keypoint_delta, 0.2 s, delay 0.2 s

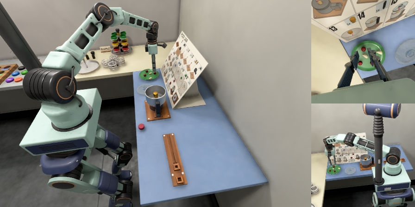R -40 573 963, 0 100 0, 3 0 -100, 35. Base. Camera 1435, -4 70 71, 100 5 0

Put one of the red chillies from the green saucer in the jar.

R503513498499500501499500501 B500500500
